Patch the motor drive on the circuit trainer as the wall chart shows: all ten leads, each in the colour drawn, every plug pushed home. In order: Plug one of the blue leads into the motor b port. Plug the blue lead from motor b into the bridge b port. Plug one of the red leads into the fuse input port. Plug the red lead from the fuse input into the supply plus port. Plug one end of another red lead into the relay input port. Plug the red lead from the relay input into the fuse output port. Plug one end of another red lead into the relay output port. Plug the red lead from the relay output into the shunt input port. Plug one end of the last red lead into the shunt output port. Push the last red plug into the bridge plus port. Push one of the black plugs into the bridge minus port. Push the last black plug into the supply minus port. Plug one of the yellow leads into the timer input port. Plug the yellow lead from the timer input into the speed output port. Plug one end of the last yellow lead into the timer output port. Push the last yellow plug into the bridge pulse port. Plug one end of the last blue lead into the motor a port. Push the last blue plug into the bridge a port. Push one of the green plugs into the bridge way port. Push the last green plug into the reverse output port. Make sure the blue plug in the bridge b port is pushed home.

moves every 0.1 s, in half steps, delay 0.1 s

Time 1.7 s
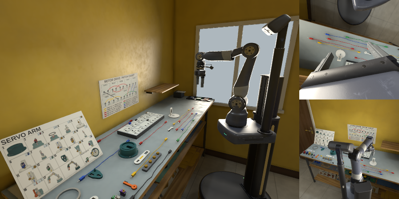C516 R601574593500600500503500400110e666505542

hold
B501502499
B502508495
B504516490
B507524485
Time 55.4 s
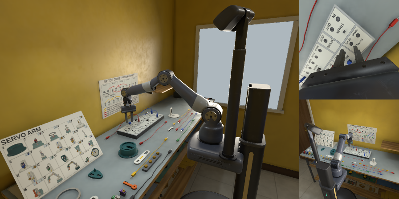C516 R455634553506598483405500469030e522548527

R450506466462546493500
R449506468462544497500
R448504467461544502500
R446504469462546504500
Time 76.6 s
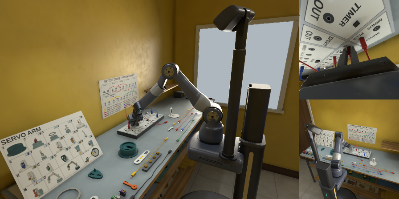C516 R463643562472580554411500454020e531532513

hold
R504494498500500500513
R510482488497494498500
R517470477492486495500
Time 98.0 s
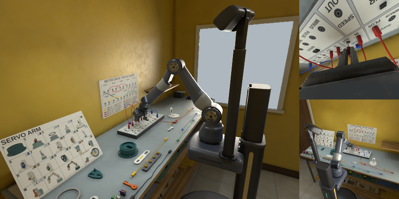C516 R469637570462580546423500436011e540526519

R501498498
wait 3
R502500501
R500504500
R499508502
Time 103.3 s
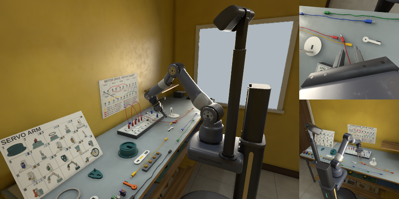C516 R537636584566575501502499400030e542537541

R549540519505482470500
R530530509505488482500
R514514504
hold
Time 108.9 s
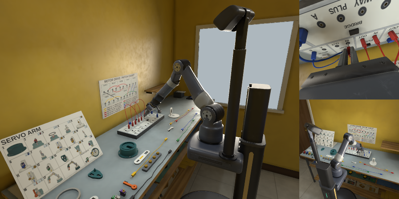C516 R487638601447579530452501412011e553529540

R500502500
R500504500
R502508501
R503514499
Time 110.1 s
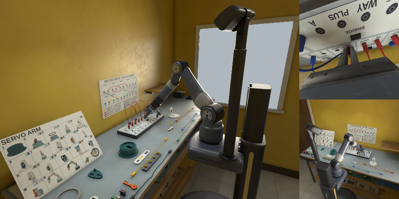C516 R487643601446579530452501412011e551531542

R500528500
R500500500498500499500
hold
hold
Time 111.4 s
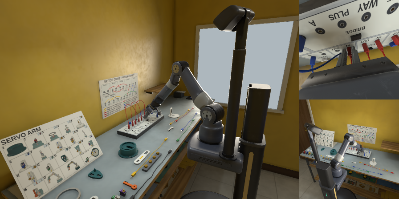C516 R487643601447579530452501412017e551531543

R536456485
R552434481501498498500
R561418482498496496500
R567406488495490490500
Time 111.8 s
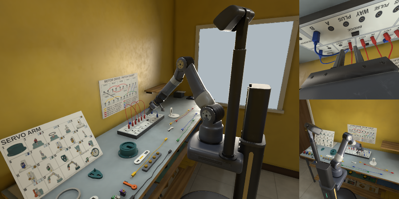C516 R497629597447580528454500411030e561521535

R573400496492482483500
R577400509490474475500
R583410522488468466500
R595432541488464462500
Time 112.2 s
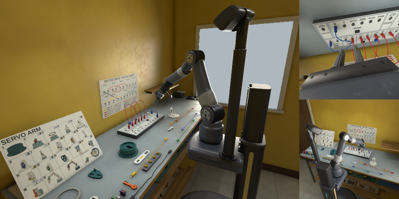C516 R513608598458590513471501404030e573514527

R603456558492464460500
R609486571495462459500
R608508575495462459500
R606526579498462458500
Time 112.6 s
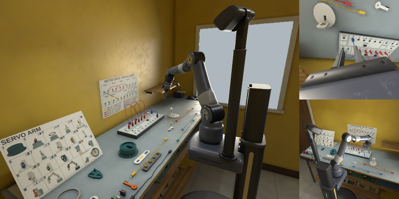C516 R536604613484599500499500400030e574519538

R604536579504462460500
R602542578507462459500
R601544580509462459500
R601546580514462459500
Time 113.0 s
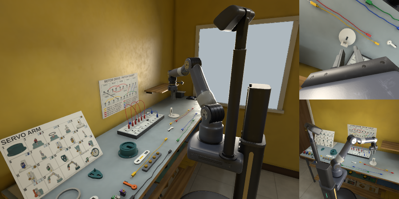C516 R558612630514599504528500404030e574529552

R601546580516462460500
R600546582519462462500
R597548582521460463500
R595548579524462466500
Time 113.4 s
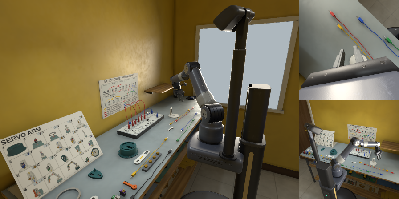C516 R580623648537590523554499416030e576536560

R595550579527462468500
R595552579528462470500
R588552574527464472500
R574552566527468477500
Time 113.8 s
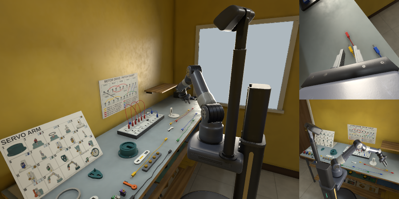C516 R600634665545573551575499434030e582543567

R560550554522472483500
R541544540516480489500
R525536525510488495500
R510518511
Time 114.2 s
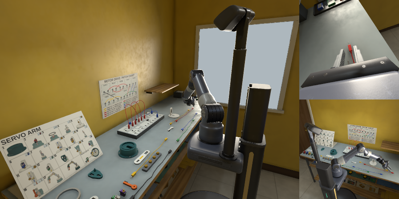C516 R609644674542563565584500446030e587552573

R503504502501498498500
hold
hold
R498498499
hold
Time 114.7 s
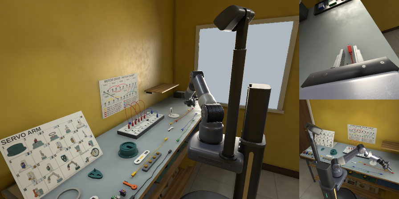C516 R610644675542562566585499447030e588552573

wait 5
R499498497
hold
hold
R500500500
R504508505
R508518510
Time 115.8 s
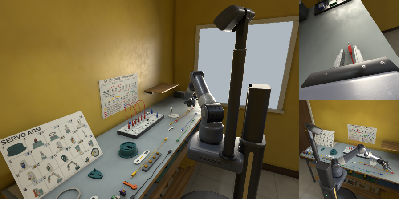C516 R610645675542562566585499447030e588553574

R510524514503498499500
R509522513
R508518510
R506512506
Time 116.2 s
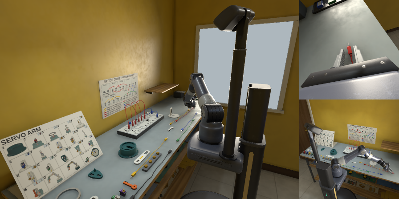C516 R611649678542562567585500447030e589557576

R502508501
R500506500500500500470
hold
hold
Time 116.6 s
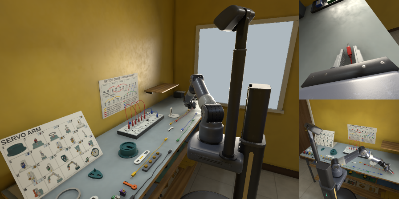C516 R612651679542561567585499447022e589560577

hold
hold
hold
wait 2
R498480499496502502500
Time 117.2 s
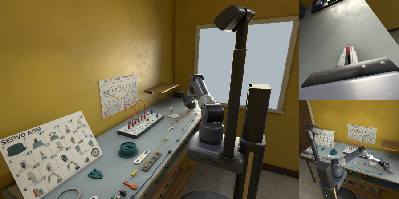C516 R612651679542561567585499447011e589560577

R493456496492504505500
R482432484487508509500
R469422466482512514500
R451418450477516518500
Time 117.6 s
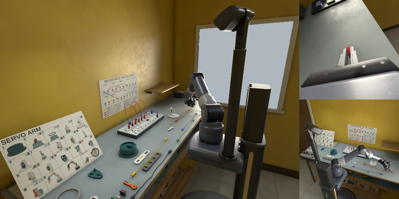C516 R610641677542568560582500443011e587550572

R436422436473518521500
R426428430471520524500
R419438426471520524500
R409450426471520527500
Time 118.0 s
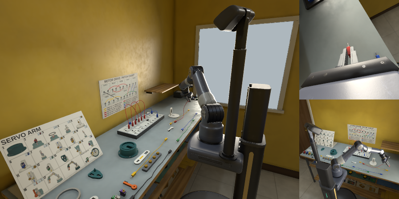C516 R595625663536584540574500432011e582539563

R400462430473522528500
R391476433475522529500
R387488439475522529500
R383500443475522532500
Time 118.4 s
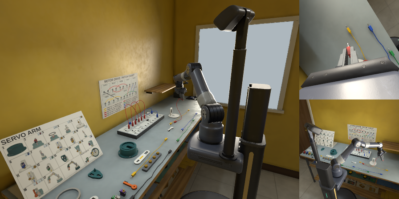C516 R573618649522596518562501422011e576536560

R380510446477522533500
R381514449480520532500
R381516449481520533500
R380518446480522535500
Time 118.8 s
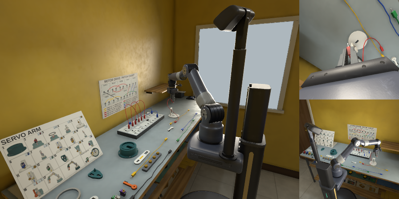C516 R550620639502600502551501414011e571538560

R384518444482522536500
R385520442485522535500
R386520440487522536500
R390524438487522536500
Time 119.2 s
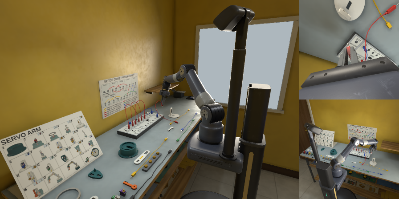C516 R520624625472596491534501406011e565538558

R396528439489522536500
R411536446492518531500
R428540457494514525500
R448540470497510517500
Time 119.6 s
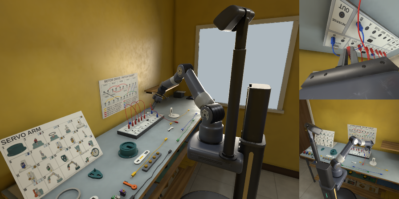C516 R499631614449585490521501402011e560538555

R466534479499506509500
R486520489
R496506495
hold
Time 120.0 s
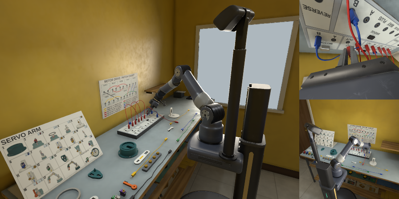C516 R492637610443582491517501401011e558539556

hold
hold
hold
hold
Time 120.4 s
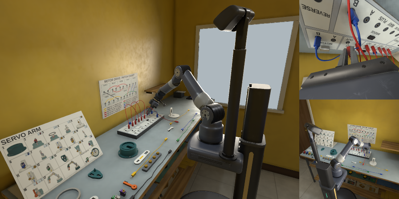C516 R492637610443582491517501401011e558539556

hold
R503498499499500502500
hold
R501498498500500500500
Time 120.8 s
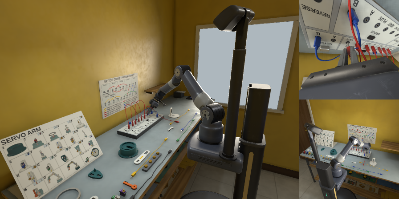C516 R492637610443582491517500401011e558539556

hold
hold
R500502500499500502500
R498506499498500506500
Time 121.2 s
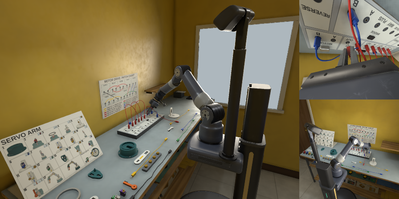C516 R492637610443582491517500401011e558540556

R497506498
R497504498
R497502498
R498502499
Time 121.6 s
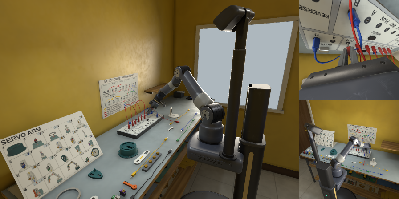C516 R491639610441580490517500401011e557541557

R501504498
R503504499
R503508499
R503510499
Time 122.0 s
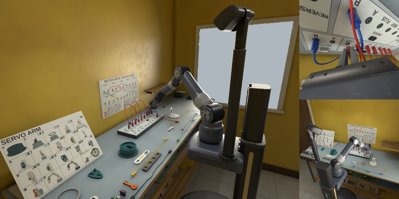C516 R491640610441580490517500401011e557542557

R503512499
R503516499
R503516499
R503516499
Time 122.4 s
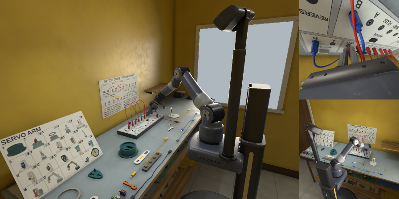C516 R491641610440580490517500401011e557542558

R503520499
R503524499
R503524499
R503526499
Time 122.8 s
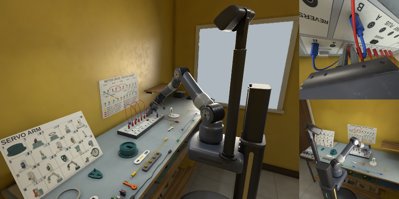C516 R491643610440579490517500401011e557543559

R503530499
R502500501499500497500
hold
hold
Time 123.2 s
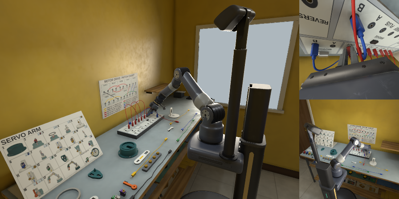C516 R491643610440579489517500401011e557543559

hold
hold
hold
R503500499502502497510
R503500499502502497506
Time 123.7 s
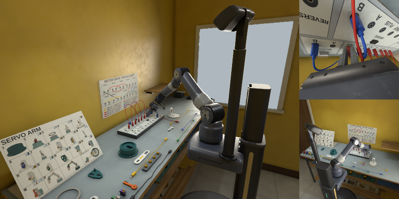C516 R491643610440579489517500401013e557543558

R503498499501500498500
hold
R507492500500502496513
R522474502502506485500
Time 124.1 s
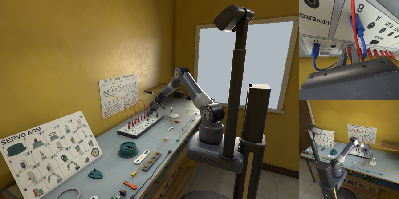C516 R492643610441580490516500401017e557542558

R537458505504510474500
R547446504505514463500
R553440505503518454500
R560436510501520449500
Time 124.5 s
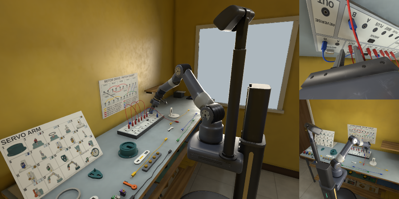C516 R500633611460592497508500400030e558534550

R571446507502522444500
R580468496500522443500
R584494482496522443500
R585516471493522444500
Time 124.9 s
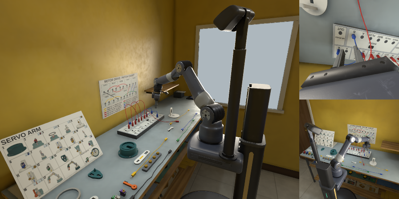C516 R514624612494600501493500400030e558531547

R583530465490522444500
R582536460487522445500
R580536459485522445500
R580538459483522444500
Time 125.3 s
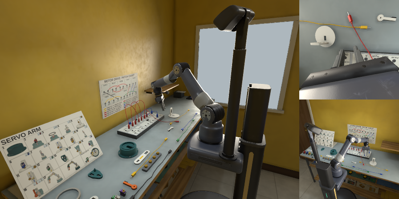C516 R533630604539592490475500403030e552537550

R574540461483520449500
R562540468483518456500
R551538475486516463500
R538538481488512474500
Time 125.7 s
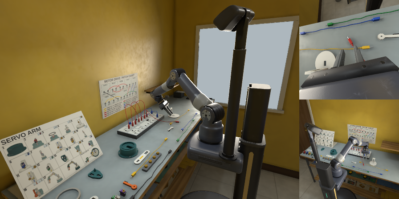C516 R547638598563573474462500407030e548547556

R525528487492506483500
R511514493
R503502495
hold
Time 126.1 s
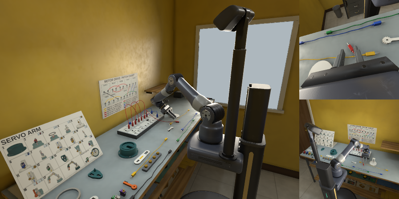C516 R552644595571561466457500410030e547555560

hold
hold
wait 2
R505504496500486500489
R507510493500470500500
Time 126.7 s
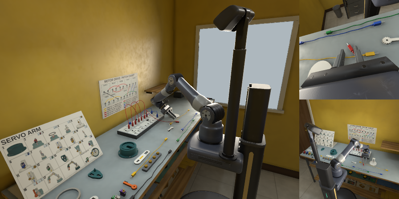C516 R553644595573561469461500408028e546554560

R509514489500462500500
R515516488500460500500
R515518491500470500500
R516518493499482502500
